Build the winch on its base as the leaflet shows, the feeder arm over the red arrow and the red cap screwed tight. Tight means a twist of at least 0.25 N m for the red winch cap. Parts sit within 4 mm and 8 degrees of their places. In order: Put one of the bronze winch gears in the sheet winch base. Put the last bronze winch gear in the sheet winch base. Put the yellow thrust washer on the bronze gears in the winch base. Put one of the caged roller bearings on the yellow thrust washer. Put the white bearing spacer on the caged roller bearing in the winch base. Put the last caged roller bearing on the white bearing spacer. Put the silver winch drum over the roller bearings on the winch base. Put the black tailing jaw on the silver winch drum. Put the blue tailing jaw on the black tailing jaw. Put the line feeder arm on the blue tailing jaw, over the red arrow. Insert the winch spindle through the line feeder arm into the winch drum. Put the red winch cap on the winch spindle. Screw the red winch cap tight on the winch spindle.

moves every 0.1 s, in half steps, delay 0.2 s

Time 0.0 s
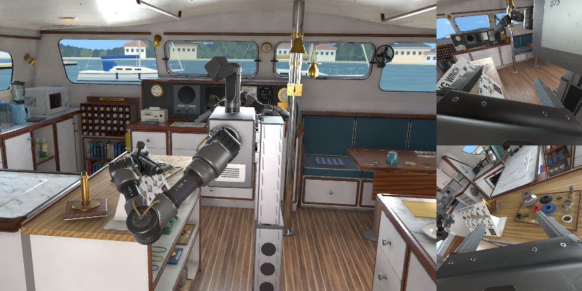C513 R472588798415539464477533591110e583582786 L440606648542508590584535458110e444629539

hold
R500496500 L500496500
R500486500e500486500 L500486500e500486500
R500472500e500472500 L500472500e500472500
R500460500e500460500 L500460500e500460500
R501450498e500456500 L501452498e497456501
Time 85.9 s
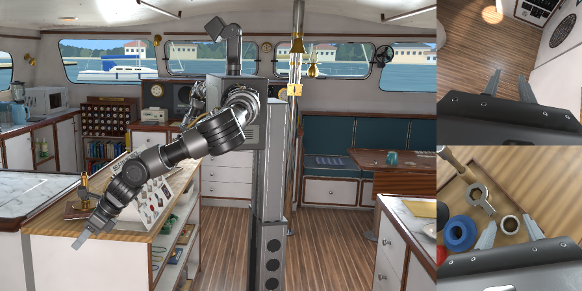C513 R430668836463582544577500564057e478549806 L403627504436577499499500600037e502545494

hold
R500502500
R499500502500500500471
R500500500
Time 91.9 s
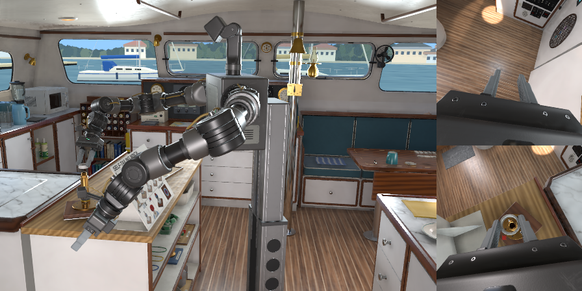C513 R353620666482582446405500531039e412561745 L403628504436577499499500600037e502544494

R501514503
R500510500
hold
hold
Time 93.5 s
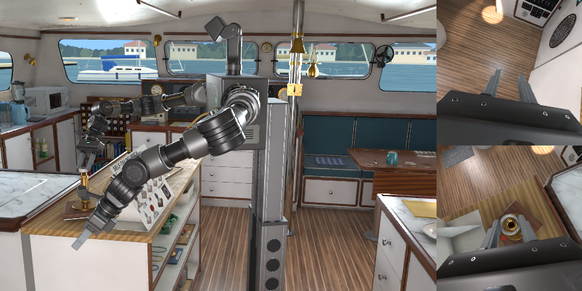C513 R353623667482582445405500531039e412563744 L403627504436577499499500600037e502544494

R500528500
R500524500
R500516500
R500510500
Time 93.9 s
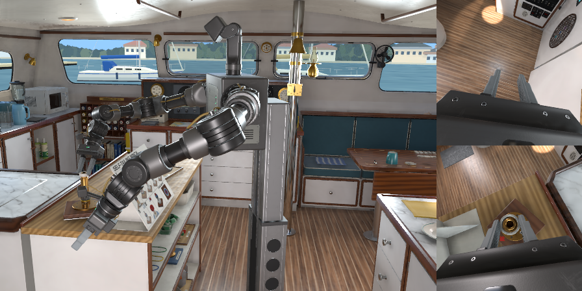C513 R353629667482582446405500531039e413566744 L403628504436577499499500600037e502544494

R500512500
R502530501
R502548501
R502560501
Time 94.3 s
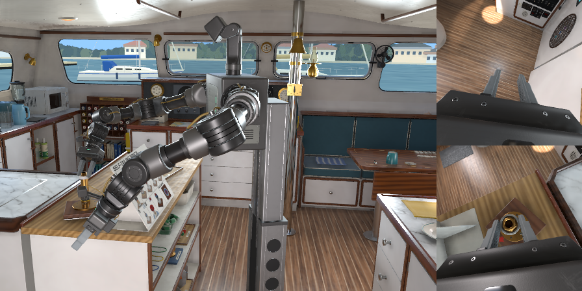C513 R353632667482582445405500531039e413567743 L403628504436577499499500600037e502544494

R500562500
R500556500
R500546500
R502532501
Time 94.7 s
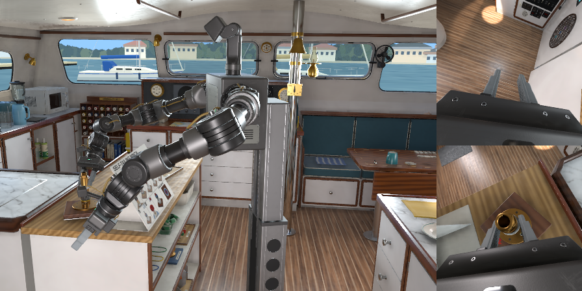C513 R353644667482582445405500531039e414572741 L403628504436577499499500600037e502544494

R502518501
R502506501
R502504501
hold
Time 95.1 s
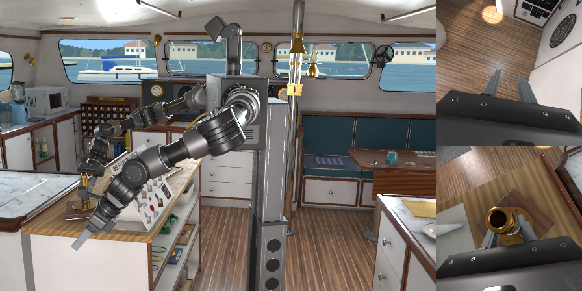C513 R353649667482582445405500531039e415576739 L403627504436577499499500600037e502544494

hold
R502504501501500498517
hold
hold
hold
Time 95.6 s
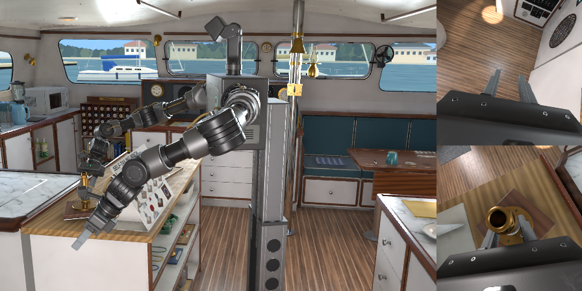C513 R353650667482582446405500531046e415576739 L403628504436577499499500600037e502544494

hold
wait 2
R506480517e507500523
R511462541500504500500
R514468571500512500500
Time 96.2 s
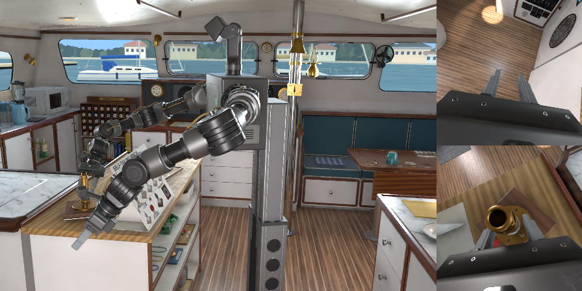C513 R353650667482582446405500531056e415576738 L403628504436577499499500600037e502544494

R518490592500522500500
R519512606501528498500
R518526608501530498500
R516532607501532498500
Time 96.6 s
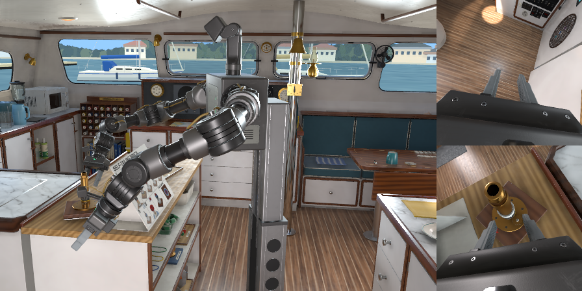C513 R356645680478582448408500539056e420575752 L403628504436577499499500600037e502544494

R517532605501532498500
R521530607501534498500
R525526607501534498500
R535520606502534501500
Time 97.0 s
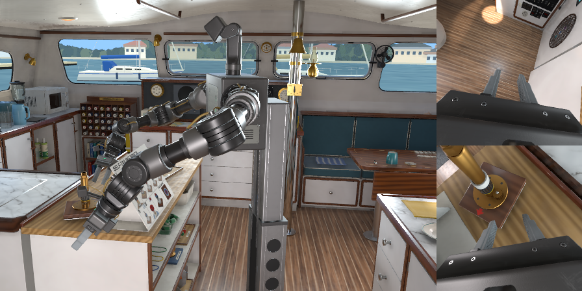C513 R360650702468583455419501559056e431578768 L403628504436577499499500600037e502544494

R543514604502532501500
R554506598501532498500
R561496594501530498500
R570490587501530498500
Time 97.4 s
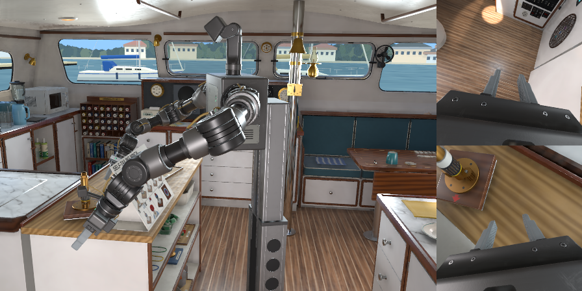C513 R367655724458584464435500576056e444577782 L403627504436577499499500600037e502544494

R575484581501528498500
R580478572500526500500
R585474568500524500500
R586472567501524498500
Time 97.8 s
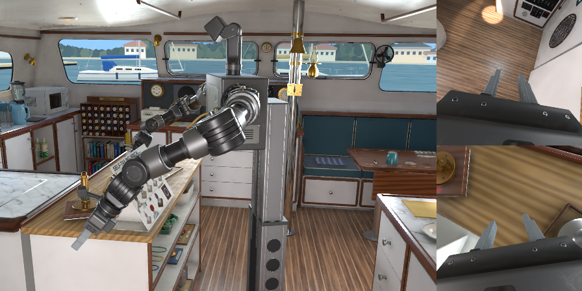C513 R380653742453584475453500588056e458569795 L403628504436577499499500600037e502544494

R585476565501524498500
R577500559501520498500
R568524551500516500500
R547536534
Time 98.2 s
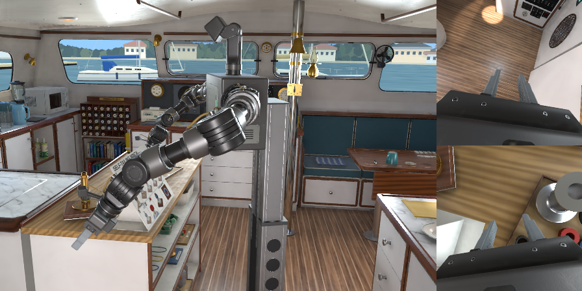C513 R398648756449585484469500595056e471554804 L403627504436577499499500600037e502544494

R526536520
R509528508
R502520501
R500516500
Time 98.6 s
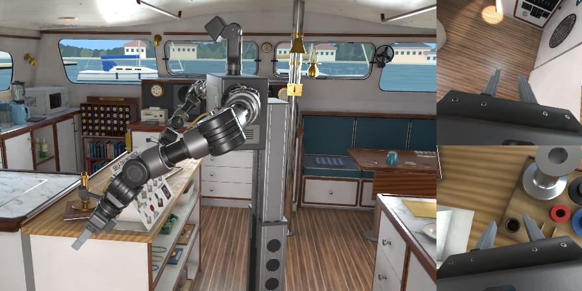C513 R408653763448585487476500597056e475550806 L403627504436577499499500600037e502544494

R500514500
R500508500
hold
hold
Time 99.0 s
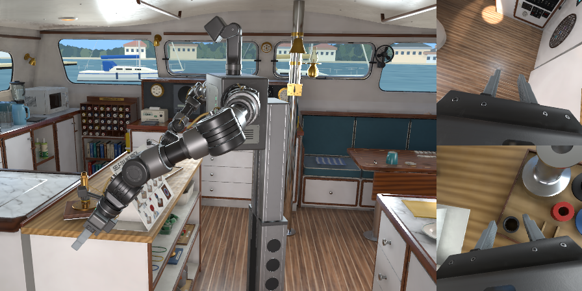C513 R408657764448585487476500597056e475552805 L403628504436577499499500600037e502544494

R501518498
R501536498
R503544499501502498500
R500540500
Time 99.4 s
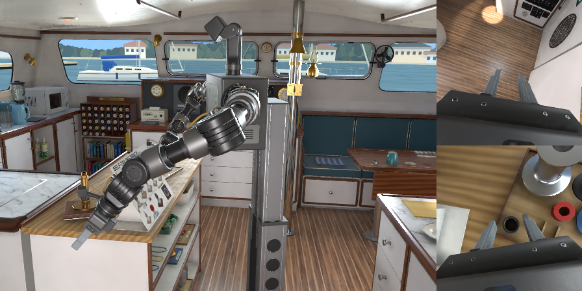C513 R408658764448585487476500597056e475553805 L403627504436577499499500600037e502544494

R500530500500500500500
R500522500
R501512498
R500508500
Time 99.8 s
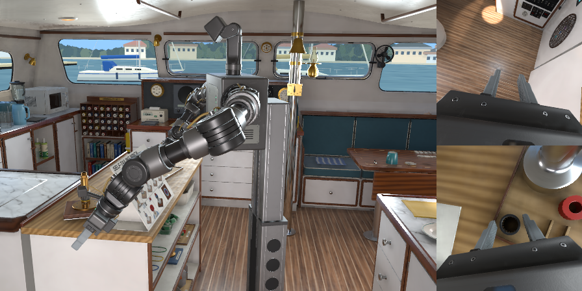C513 R408667764449585488477500597056e474560803 L403628504436577499499500600037e502544494

hold
hold
hold
R500500500500500500473
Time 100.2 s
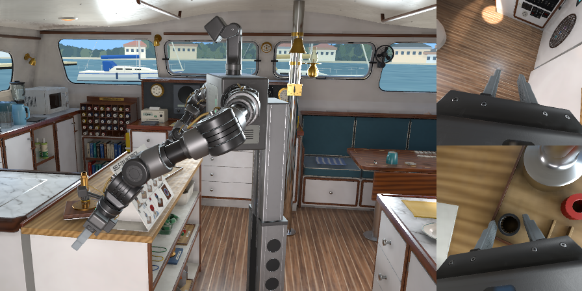C513 R408669764449585488476500597056e474562803 L403628504436577499499500600037e502544494

hold
hold
hold
hold
hold
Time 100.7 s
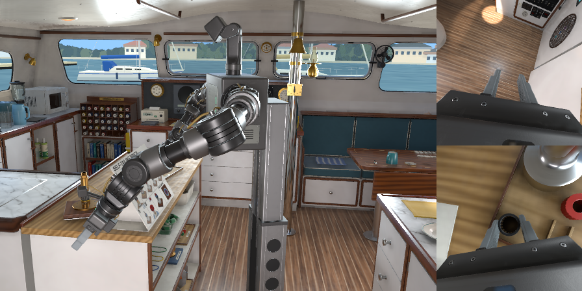C513 R408669764449585488476500597041e474562803 L403628504436577499499500600037e502544494

R500494500
R501482498
R500468500
R500456500
R500458500
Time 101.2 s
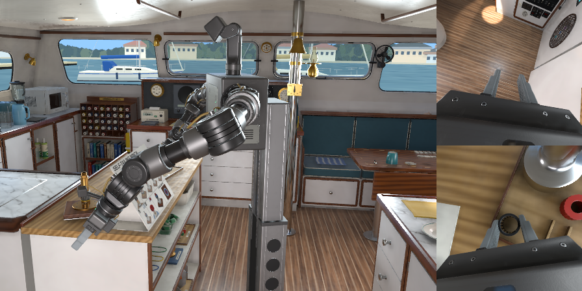C513 R408667763449585488477500597041e474561803 L403628504436577499499500600037e502544494

R500468500
R500482500
hold
hold
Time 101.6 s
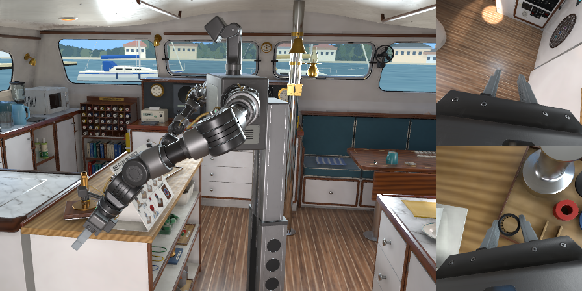C513 R409659763449585488476500597041e475554805 L403628504436577499499500600037e502544494

hold
hold
R477492484500494496500
R451484469503488490500
R427476455505482487500
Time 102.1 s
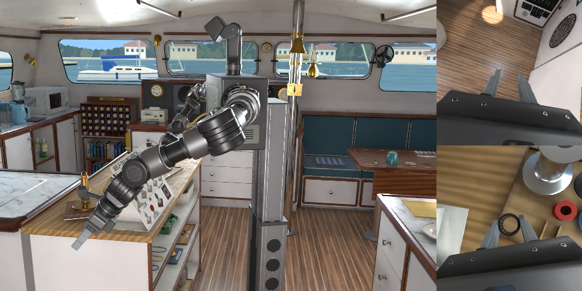C513 R408659764449585488476500597041e475554805 L403628504436577499499500600037e502544494

R415472443507478483500
R412466437507476483500e419544457
R416462433506476485500
R422458427504474489500
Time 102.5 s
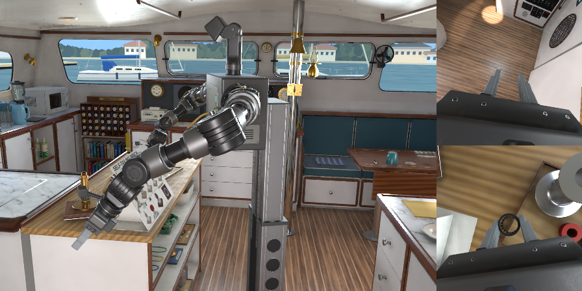C513 R395655755457589485465499594041e467561801 L403627504436577499499500600037e502544494

R431456420502472492500
R438454415500472496500
R446452410499470497500
R453448406497470501500
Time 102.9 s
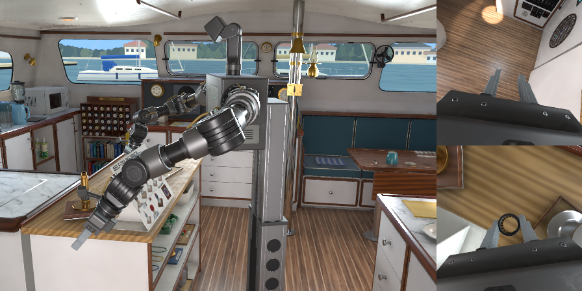C513 R379647740468593481448500586041e449567790 L403628504436577499499500600037e502544494

R460446402495470501500
R470444401493470505500
R476444398492470507500
R482444397490470508500
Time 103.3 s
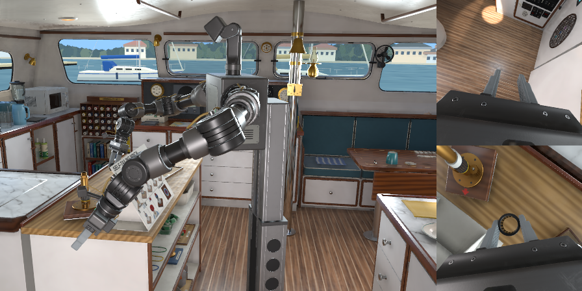C513 R369636721474593473431502573041e435568778 L403628504436577499499500600037e502544494

R483442395488468509500
R484442396488470509500
R482446397490472508500
R475456400492476507500
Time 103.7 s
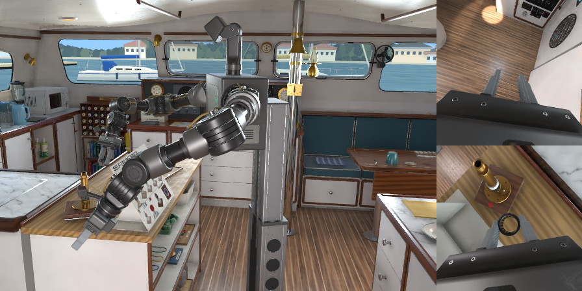C513 R365625700476589461417502556041e425566768 L403628504436577499499500600037e502544494

R469472403493482505500
R460488410
R458504422499498502500
R468516447
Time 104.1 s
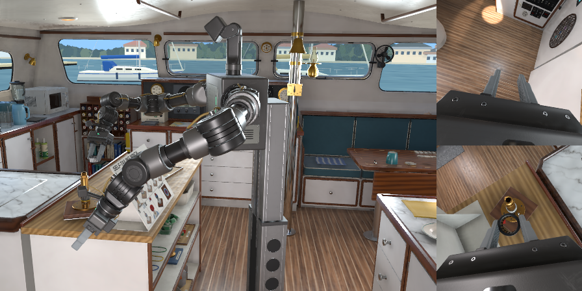C513 R360616679480585452409501540041e416563755 L403628504436577499499500600037e502544494

R482526471
R493526492
R499520502
R501516503
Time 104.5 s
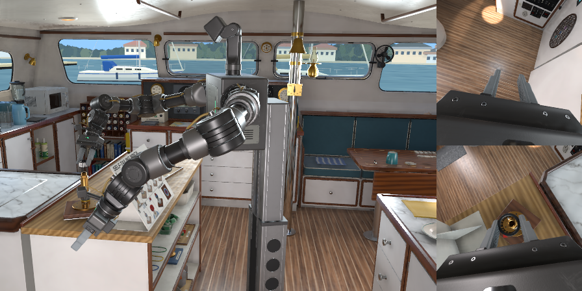C513 R353619667480585451408501539041e411563742 L403628504436577499499500600037e502544494

R502514501
hold
R500502500
hold
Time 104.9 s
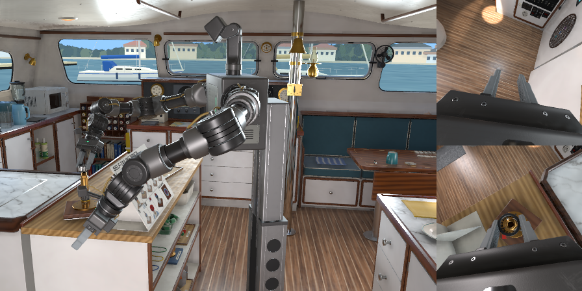C513 R353622667479585451408500540041e412565742 L403627504436577499499500600037e502544494

hold
R502510501
R502522501
R502530501
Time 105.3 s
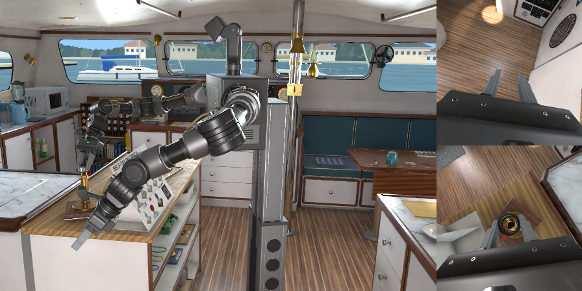C513 R353623667479585451408500540041e412565742 L403628504436577499499500600037e502544494

R500528500
R500522500
R500514500
R500508500
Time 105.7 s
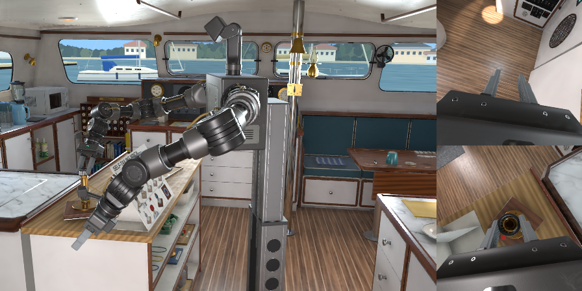C513 R353628667479585451408501540041e413568741 L403628504436577499499500600037e502544494

R502512501
R502526501
R500542500
R500552500
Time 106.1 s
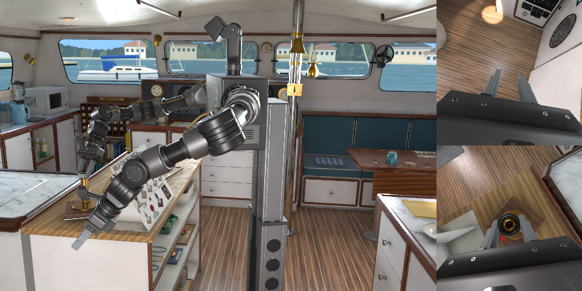C513 R353631667479585451408500540041e413569741 L403628504436577499499500600037e502544494

R500552500
R502544501
R502534501
R500520500
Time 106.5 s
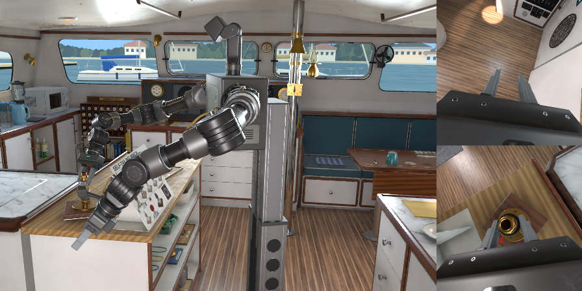C513 R353640667480585451408501539041e414574739 L403628504436577499499500600037e502544494

R502514501
hold
hold
R500504500500500500516
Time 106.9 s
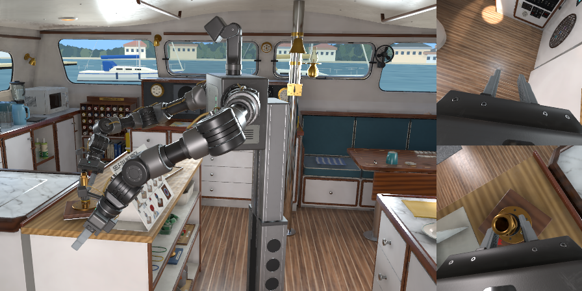C513 R353645667479585451408500540041e415576738 L403628504436577499499500600037e502544494

hold
hold
hold
hold
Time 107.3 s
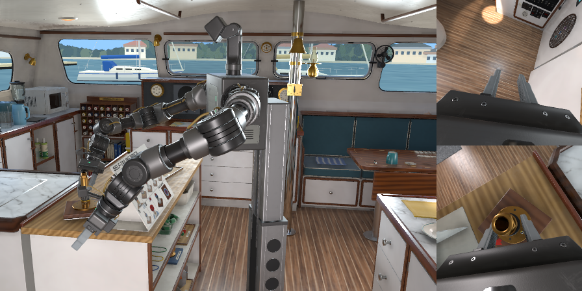C513 R353646667479585451408500540055e415576738 L403628504436577499499500600037e502544494

hold
R507472516
R513446533
R517432554500506500500
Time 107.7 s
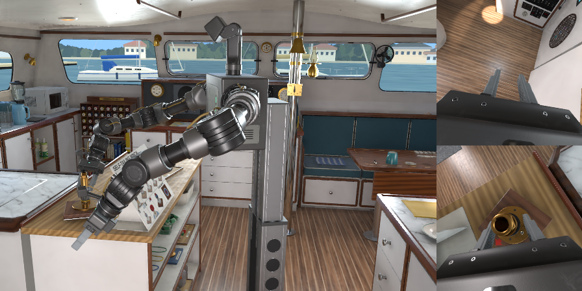C513 R353646667479585451408500540057e415576738 L403628504436577499499500600037e502544494

R523438571501512498500
R522458594501524498500
R519480606501532498500
R519496611499538497500
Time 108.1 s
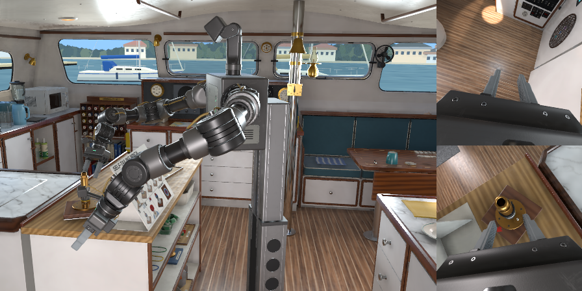C513 R357633679476585453411500545057e417572750 L403628504436577499499500600037e502544494

R518498612499540497537
R519498615502540497500
R520498613502540497500
R519498611501538498500
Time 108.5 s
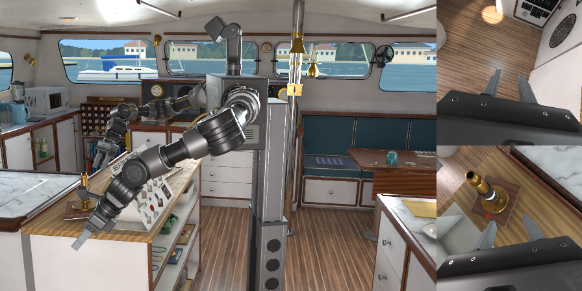C513 R361632702466586461426501568064e428571768 L403628504436577499499500600037e502544494

R520500613501540498500
R520498613501540498500
R521498614501540498500
R520498613501538498500
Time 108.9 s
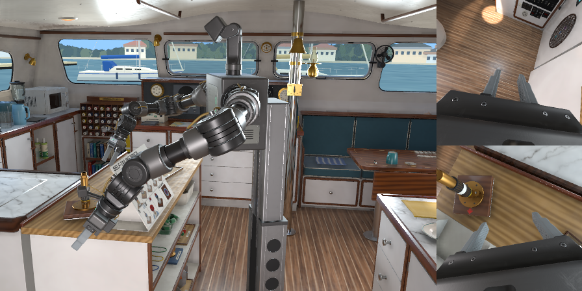C513 R365631725458586473448501586094e439568782 L403628504436577499499500600037e502544494

R521498612501538498500
R522498613503540499500
R522498613503540499500
R521498614501540498500
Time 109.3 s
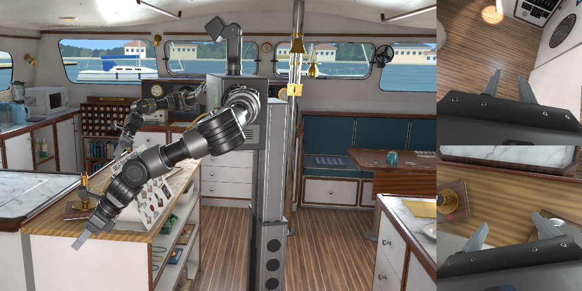C513 R369631749453587486474501597094e450563792 L403627504436577499499500600037e502544494

R522498613501538498500
R522504610501536498500
R521514603501534498500
R514524571501522498500
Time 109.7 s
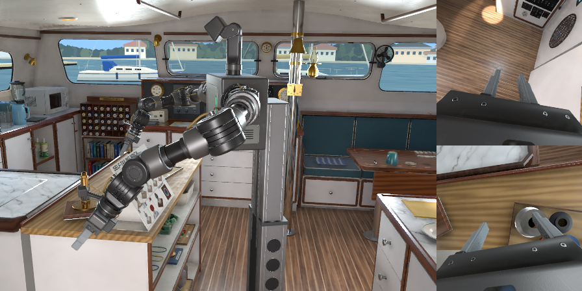C513 R373631772452588500502501600094e459557799 L403627504436577499499500600037e502544494

R508530537503510499500
R504528514
R500520504
R500516500500500500500
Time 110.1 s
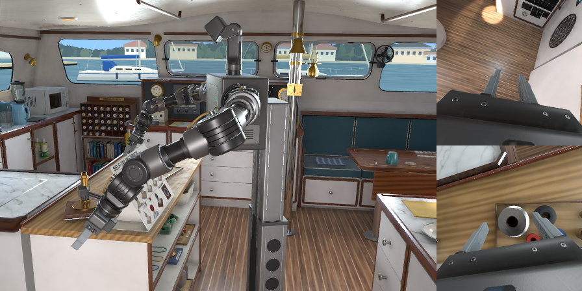C513 R376636785453588508516500599094e464555801 L403627504436577499499500600037e502544494

R501514498
hold
R500502500
hold
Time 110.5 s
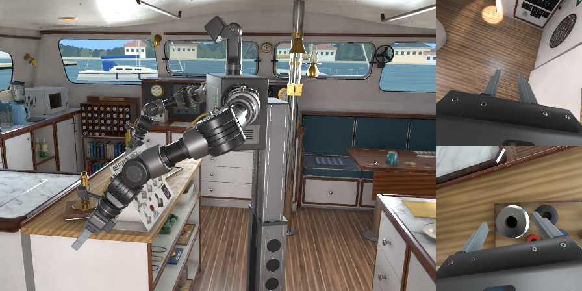C513 R376639785453588508516500599094e463556801 L403628504436577499499500600037e502544494

R500500500
R500502500
R500518500
R500534500
R500542500
R500540500
